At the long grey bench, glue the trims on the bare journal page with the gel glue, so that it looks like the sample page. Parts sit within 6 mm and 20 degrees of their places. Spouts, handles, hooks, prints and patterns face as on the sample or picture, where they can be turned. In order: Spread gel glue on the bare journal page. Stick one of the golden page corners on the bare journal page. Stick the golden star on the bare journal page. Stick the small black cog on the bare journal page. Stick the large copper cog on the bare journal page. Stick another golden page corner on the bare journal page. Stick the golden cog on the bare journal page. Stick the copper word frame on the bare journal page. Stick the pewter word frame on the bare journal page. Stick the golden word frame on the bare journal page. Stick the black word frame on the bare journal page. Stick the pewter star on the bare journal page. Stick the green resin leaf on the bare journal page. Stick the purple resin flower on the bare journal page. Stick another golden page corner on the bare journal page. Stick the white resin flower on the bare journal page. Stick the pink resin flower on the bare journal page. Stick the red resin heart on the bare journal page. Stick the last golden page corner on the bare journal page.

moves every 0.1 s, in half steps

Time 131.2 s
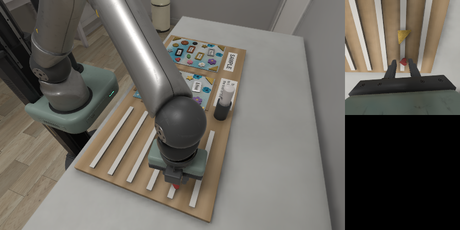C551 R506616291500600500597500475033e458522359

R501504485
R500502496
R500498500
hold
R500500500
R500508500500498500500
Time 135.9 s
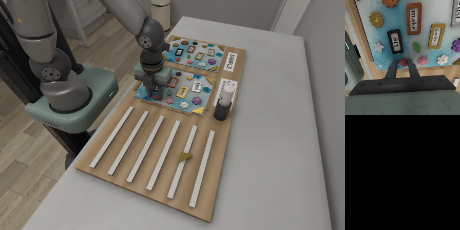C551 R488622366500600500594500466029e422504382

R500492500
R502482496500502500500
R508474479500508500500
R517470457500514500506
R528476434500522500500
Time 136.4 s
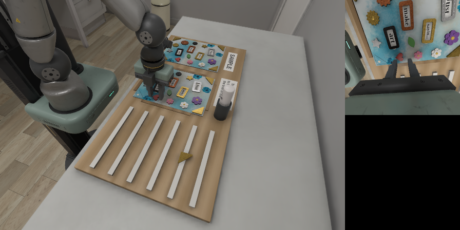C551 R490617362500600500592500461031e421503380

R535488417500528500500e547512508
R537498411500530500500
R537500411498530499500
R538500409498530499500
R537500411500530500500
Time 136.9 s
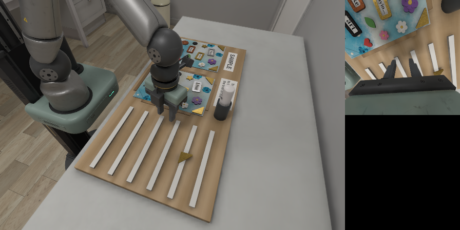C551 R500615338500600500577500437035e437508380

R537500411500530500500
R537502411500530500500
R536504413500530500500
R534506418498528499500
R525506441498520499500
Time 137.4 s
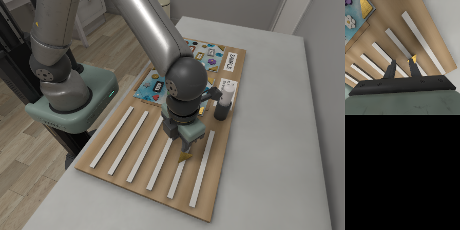C551 R509616316500600501558501419035e455517373

R515504465500512500500e528520489
R505502485500506500500
hold
hold
hold
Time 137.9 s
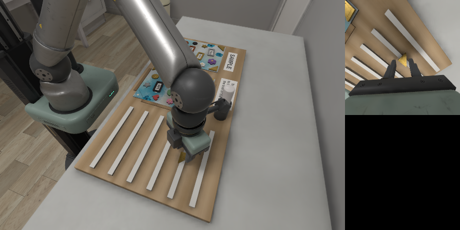C551 R512617309500600500551500414035e458520371

R499508502500502500500
R499516502500504500500
R500520500500504500500
R500516500
R500508500
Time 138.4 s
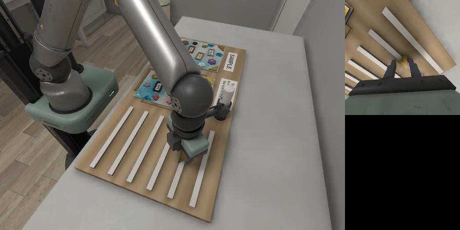C551 R512620309500600500549500413035e460521371

R500502500498500499485
hold
R500500500500500500500
hold
hold
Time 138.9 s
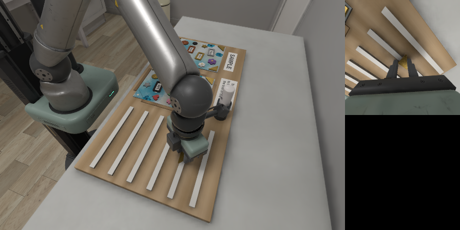C551 R512621309500600500549500413025e460521371

R500494500500500500493
R498486504500498500504
R488478521500486500500
R474474539500472500500
R460482558500458500500
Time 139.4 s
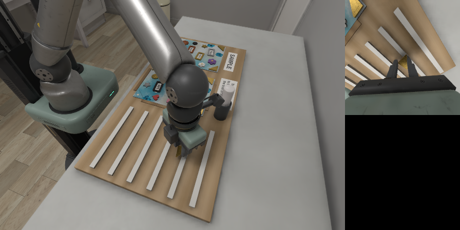C551 R509616313500600500558500419025e454517373

R452492574500448500500
R448498582500444500500
R447500581501444503500
R448500579501444503500
R447498581500444500500
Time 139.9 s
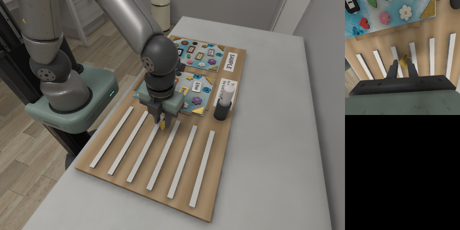C551 R495615335500600500591500459025e433507377

R447498581500444500500
R448500579502444501500
R449502580502444501500
R448504582500444500500
R449510580500444500500
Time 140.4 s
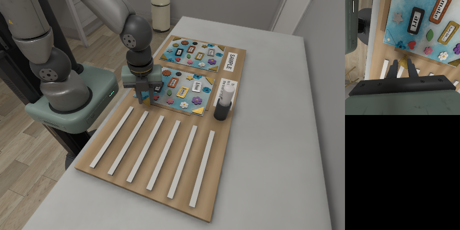C551 R481616357501600500599500513025e411502377

R450514574502448501500
R464512554502462501500
R480508532500478500500
R491504513
R498500504502498501500
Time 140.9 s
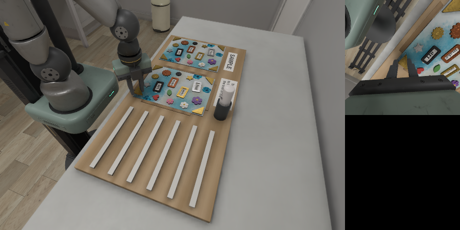C551 R472618370500600500591500542025e402502375

hold
R500500500
R498502499
R500508500498498499500
R502514501498494499500
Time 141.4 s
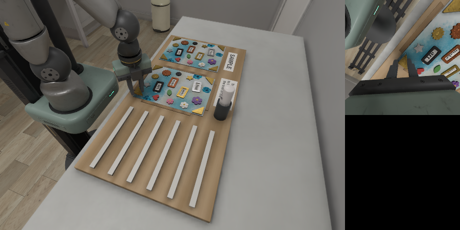C551 R472619370500600500590500543025e403502375

R502516501
R500514500
R500508500
R500504500500500500510
R500502500500500500507
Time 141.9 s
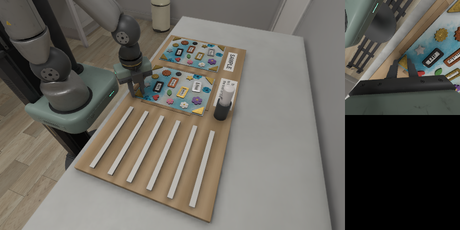C551 R472622370500600500589500545030e406502376

hold
hold
hold
R500488500
R500472500500500500540
R501444498500500500540e455502478
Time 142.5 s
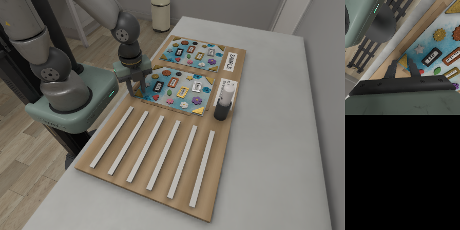C551 R472620370500600500590500545033e403502375

R500420496502498501533
R494408486
R489406472
R486406462
R485412457
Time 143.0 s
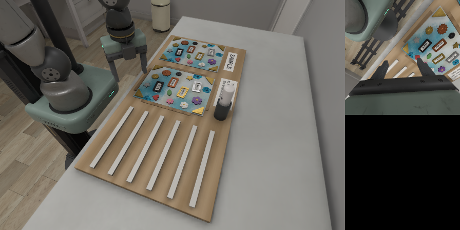C551 R470594365500600501589499545080e385504368

R487436467
R494462481
R499484493
hold
hold
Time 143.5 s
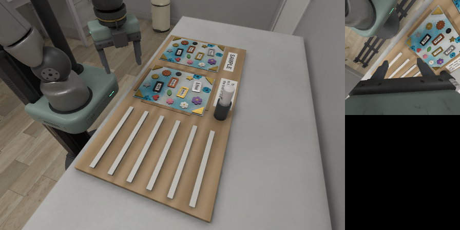C551 R469585360500600501589500545080e381505367

hold
R500500500
hold
hold
hold
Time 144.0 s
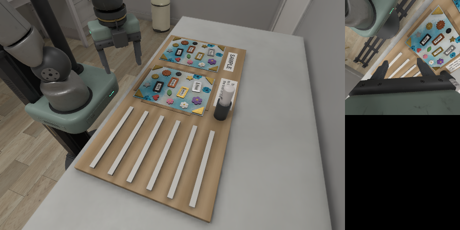C551 R469585360500600501589500545080e381505367

hold
hold
hold
hold
hold
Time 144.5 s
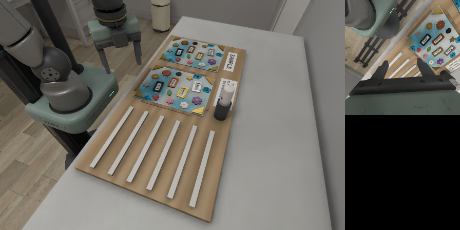C551 R469585360500600501589500545080e381505367

done
